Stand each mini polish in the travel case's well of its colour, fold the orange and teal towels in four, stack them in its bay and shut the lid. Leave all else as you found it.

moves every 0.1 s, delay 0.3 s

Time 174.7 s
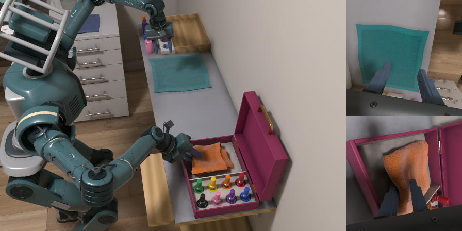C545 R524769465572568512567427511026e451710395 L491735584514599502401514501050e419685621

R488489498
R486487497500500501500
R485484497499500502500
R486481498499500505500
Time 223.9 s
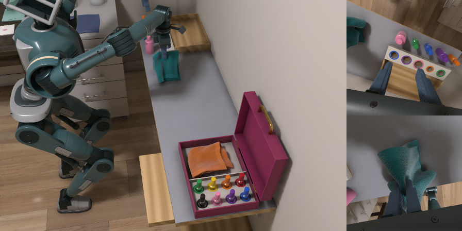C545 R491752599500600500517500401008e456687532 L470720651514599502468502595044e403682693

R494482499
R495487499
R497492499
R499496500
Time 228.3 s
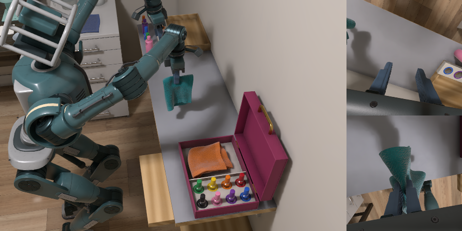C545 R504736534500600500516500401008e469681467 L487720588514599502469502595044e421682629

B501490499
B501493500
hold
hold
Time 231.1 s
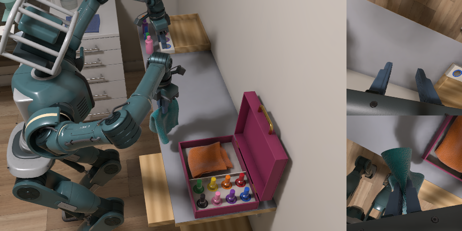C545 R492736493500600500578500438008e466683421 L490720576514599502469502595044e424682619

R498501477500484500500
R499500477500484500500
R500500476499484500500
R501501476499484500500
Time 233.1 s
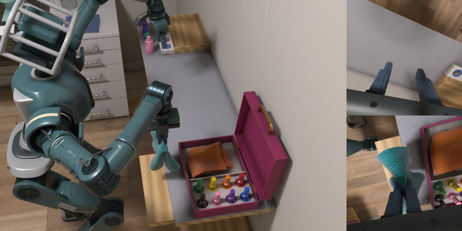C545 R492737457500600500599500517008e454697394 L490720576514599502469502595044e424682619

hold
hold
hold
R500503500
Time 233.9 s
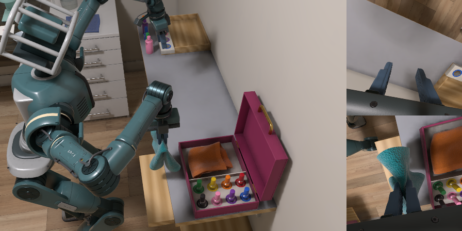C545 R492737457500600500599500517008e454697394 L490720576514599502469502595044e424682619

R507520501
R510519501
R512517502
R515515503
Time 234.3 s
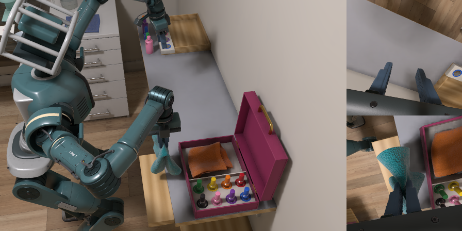C545 R493742457500600500599500517008e455699394 L490720576514599502469502595044e424682619

R517513503e508501507
R518511503e508499508
R519510503
R520508503
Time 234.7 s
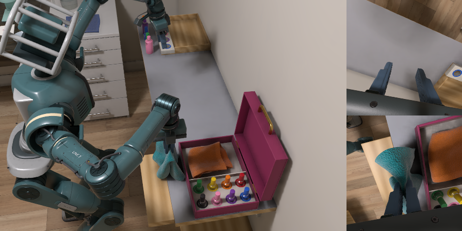C545 R498751458500600500599500517008e458702395 L490720576514599502469502595044e424682619

R521507504
R521506504
R521505504
R521504504
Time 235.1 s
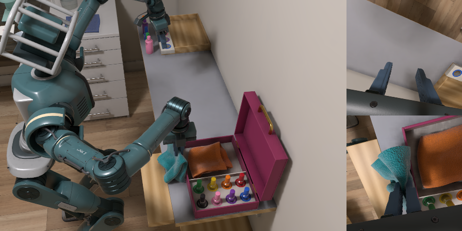C545 R507756459499600500599501517008e462702399 L490720576514599502469502595044e424682619

R522503504
R522503504
R521503504
R521502503
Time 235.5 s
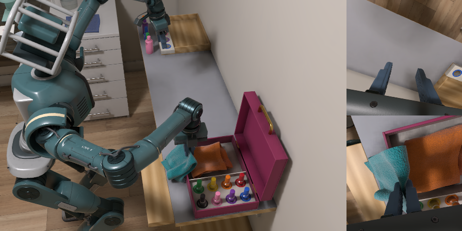C545 R516758461499600500599501517008e466703405 L490720576514599502469502595044e424682619

R522502503
R522503504
R521504504e509500517
R521505504
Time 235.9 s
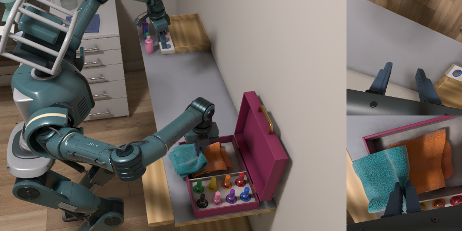C545 R525759462499600500599501517008e471704411 L490720576514599502469502595044e424682619

R521504504
R521505504
R521506503
R519505503
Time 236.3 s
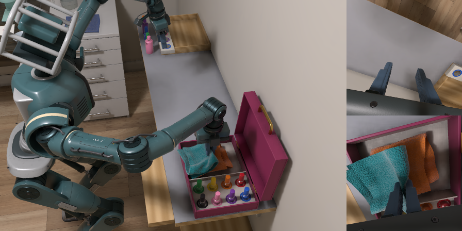C545 R535761464499600500599501517008e475704419 L490720576514599502469502595044e424682619

R515504502
R511503502
R508502501
hold
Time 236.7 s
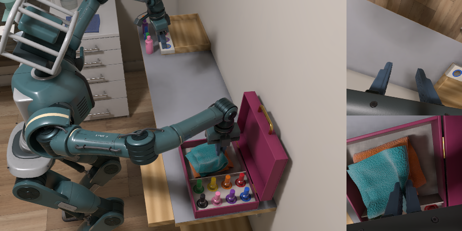C545 R544763466499600500599501517008e479707428 L490720576514599502469502595044e424682619

hold
R500500500
hold
hold
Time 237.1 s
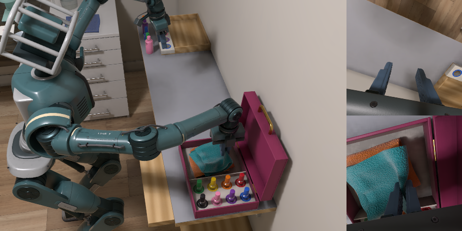C545 R547764466499600500599501517008e481708432 L490720576514599502469502595044e424682619

hold
R500500500500500500524
hold
hold
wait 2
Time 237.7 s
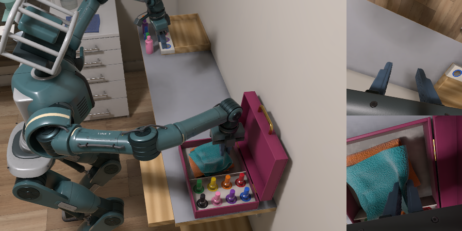C545 R547764466500600500599500517016e481708432 L490720576514599502469502595044e424682619

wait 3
R500496500
R500492500
R499487500
R499483500
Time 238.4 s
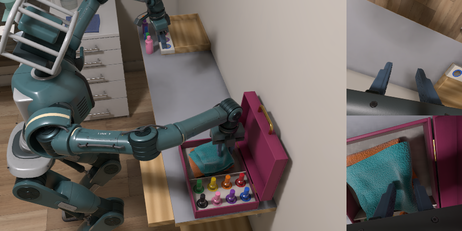C545 R547764466500600500599500517032e481708432 L490720576514599502469502595044e424682619

R497478499501500499500
R496475498501500497500
R495474497501500494500
R494474497501500491500
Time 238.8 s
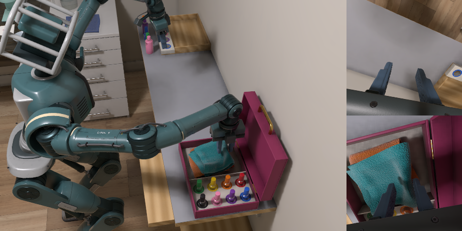C545 R547760466500600500599500517032e480706432 L490720576514599502469502595044e424682619

R493475497501500490500
R493475497502500491500
R493478497502500492500
R494482497501500494500
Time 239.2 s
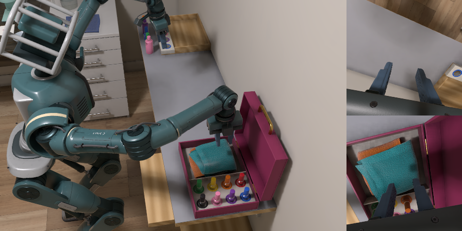C545 R545748465509600501598491517032e476700425 L490720576514599502469502595044e424682619

R496487498501500496500e492492492
R498491499501500497500
hold
R500499500
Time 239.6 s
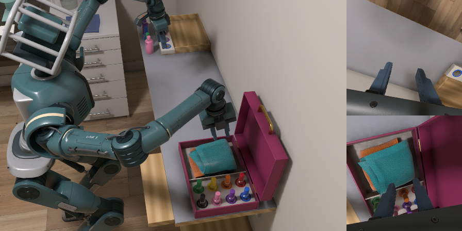C545 R542738464521598503596479516032e472696417 L490720576514599502469502595044e424682619

hold
hold
R500499500500502500500
R500498499501504499500
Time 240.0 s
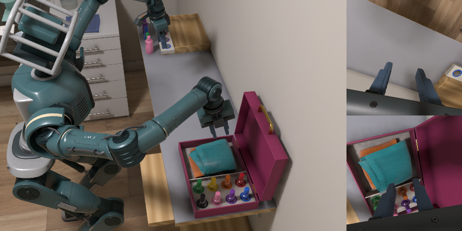C545 R541736464524597504596476516032e470694415 L490720576514599502469502595044e424682619

R501496499503507499500
R502494499504510500500
R503493499505513500500
R502492499506515499500
R502491499507516499500
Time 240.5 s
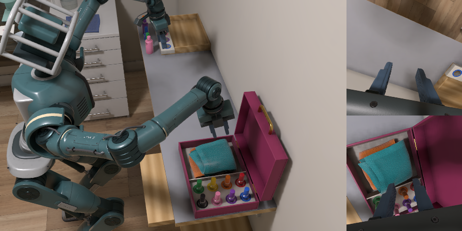C545 R541735463525597505596475510032e470694415 L490720576514599502469502595044e424682619

R503491499506516499500
R503491499506516499500
R503491499506516499500
R503491498506516499500
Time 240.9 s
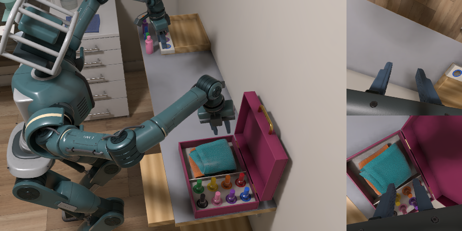C545 R543731463527596507596474486032e469693414 L490720576514599502469502595044e424682619

R503492499506515499497
R502492499506515499497
R502491498506516499500
R503491498506516499500
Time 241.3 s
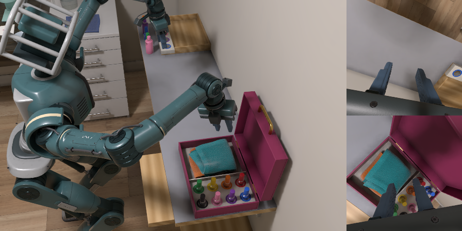C545 R544727462530595509589475461032e468692414 L490720576514599502469502595044e424682619

R503491499506516499500
R503492499506515499500
R503492498506515499500e497494500
R503491498506516499500
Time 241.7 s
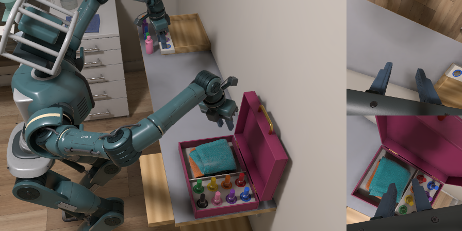C545 R545724462534594510576479439029e467691414 L490720576514599502469502595044e424682619

R503491499506516499500
R503492498506515499500
R504492498506515499500
R504492498506516499500
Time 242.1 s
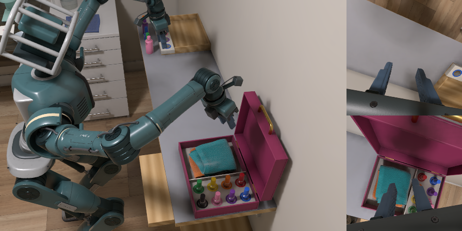C545 R546720461537592510561483423029e466689414 L490720576514599502469502595044e424682619

R504492498506516499500
R506489497506513498500
R510484496505510497497
R516477494503506495500
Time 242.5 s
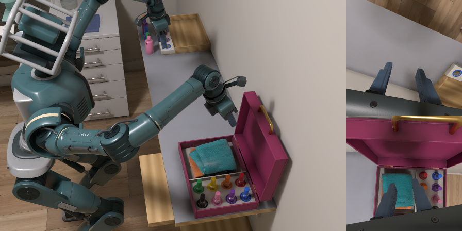C545 R548716460541591509538491408029e466688414 L490720576514599502469502595044e424682619

R522472493502502492495
R527472493502500490500
R530477493501500490500
R529489495501500492500
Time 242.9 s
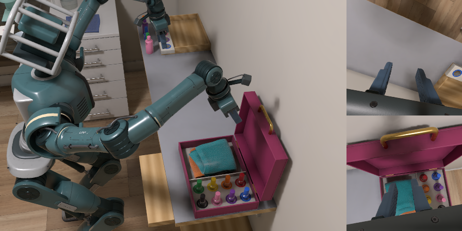C545 R553709458547588508523497403026e466686417 L490720576514599502469502595044e424682619

R526500498501500495500
R520506499500500497500
R513506500
R506503500500500499500
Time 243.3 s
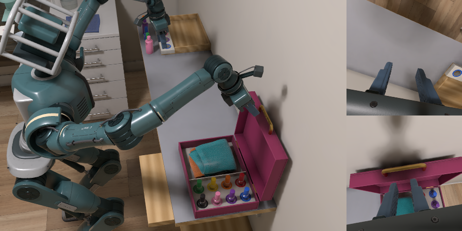C545 R565700456558581510522496403024e469685423 L490720576514599502469502595044e424682619

hold
hold
hold
R500500500496495499500
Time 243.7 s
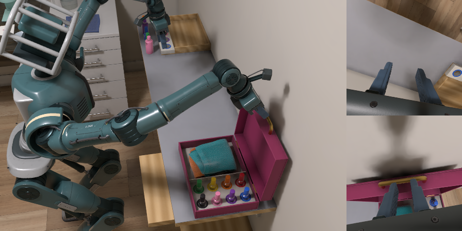C545 R571702455560579510522496403024e472687428 L490720576514599502469502595044e424682619

R500500500491489498500
R500500500485481497500
R500500500480474497500
R500500500475469496500
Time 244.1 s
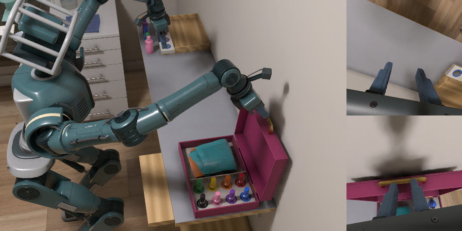C545 R571702455561579510527492404024e472687428 L490720576514599502469502595044e424682619

R500500501472465495500
R500501500472463495500
R500501499472463495500
R500500500474467496500
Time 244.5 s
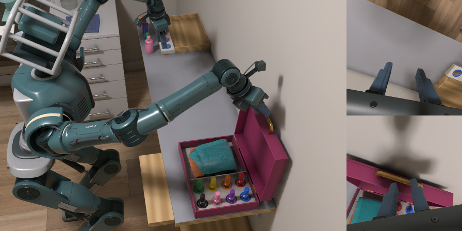C545 R571702455561579510561462430024e472687428 L490720576514599502469502595044e424682619

R500499501477471496500
R500500501483478497500
R500500499488485498500
R500500499494493499500
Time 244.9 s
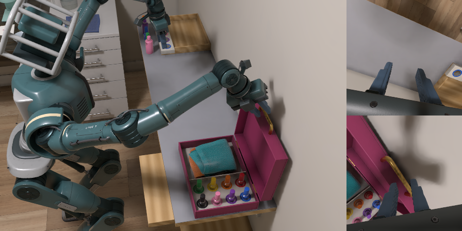C545 R571702455561579510579440489024e472688427 L490720576514599502469502595044e424682619

hold
R500500500500500500500
hold
hold
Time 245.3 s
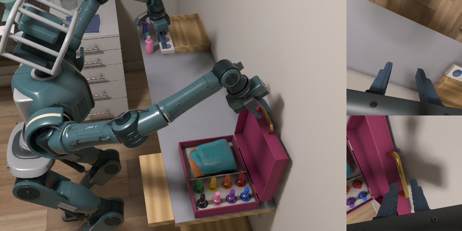C545 R571702455561579510578438513024e472688427 L490720576514599502469502595044e424682619

R500501501
R501503501500500500497
R503506501
R504508501
R505510502
R506511502500500500495
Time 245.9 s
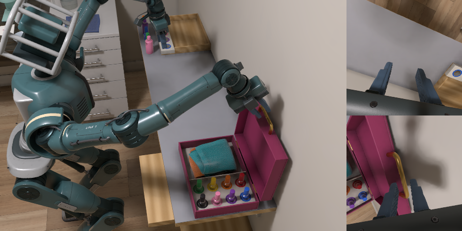C545 R571703456561579510578438513021e472688427 L490720576514599502469502595044e424682619

R507510502
R506507501
R504505501
R503504501
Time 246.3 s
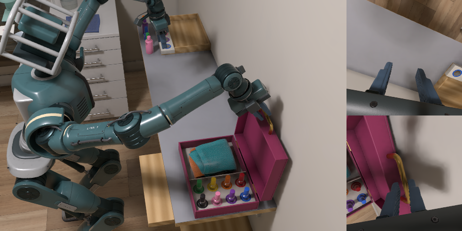C545 R573706456561579510578438513017e474690428 L490720576514599502469502595044e424682619

hold
hold
hold
R498499499
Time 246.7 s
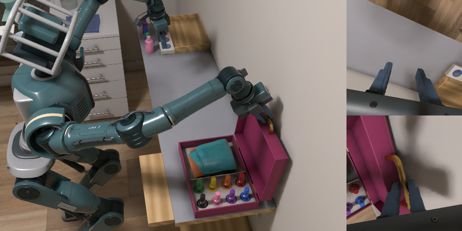C545 R575709457561579510578438513016e475692430 L490720576514599502469502595044e424682619

R495499499
R492499498e494495488
R489499498
R486500497
R484501497
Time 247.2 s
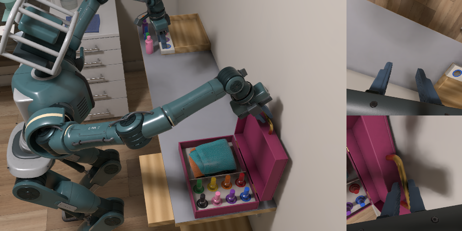C545 R575709457561579510578438513016e474691428 L490720576514599502469502595044e424682619

R483501497
R483502497
R484502497
R484503497
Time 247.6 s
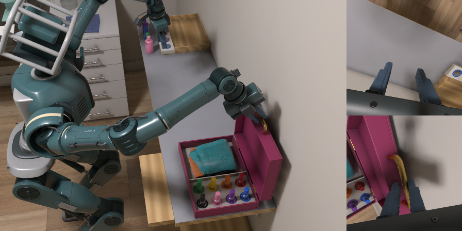C545 R569709456561578510577438513016e470690421 L490720576514599502469502595044e424682619

R484503497
R484503497
R484504497
R484504497
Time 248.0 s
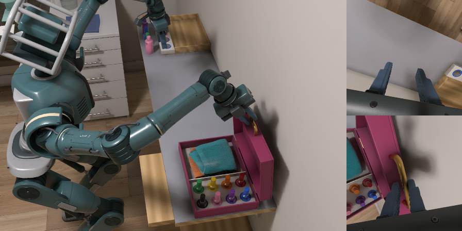C545 R562709454561579510578438513016e466690413 L490720576514599502469502595044e424682619

R484504497
R484505497
R486505498
R489504498
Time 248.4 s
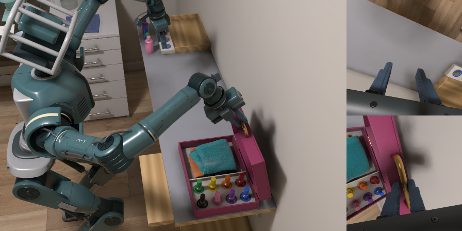C545 R554711453561579510578438513016e462690406 L490720576514599502469502595044e424682619

R492503499
R494502499
hold
hold
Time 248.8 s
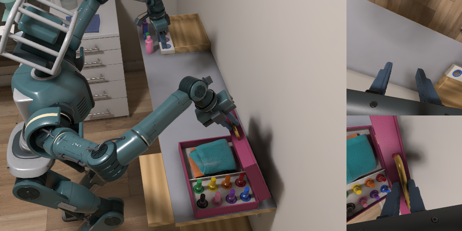C545 R549713452561579510578438513016e459692402 L490720576514599502469502595044e424682619

hold
R497501500
R494503499
R490505498
R487507497e490501490
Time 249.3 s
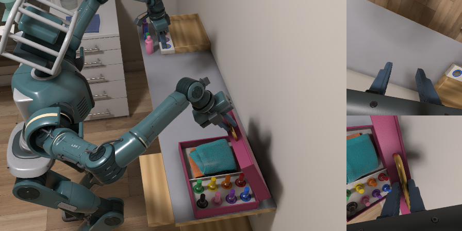C545 R547713452561579510578438513016e458692400 L490720576514599502469502595044e424682619

R483508497
R481510497
R480512496
R481513496
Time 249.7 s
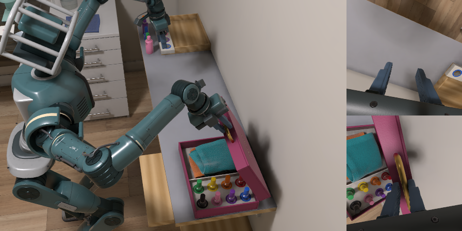C545 R543715451561579510578438513016e455693397 L490720576514599502469502595044e424682619

R482513497
R482514497500500499500
R482515497
R483516497500500499500
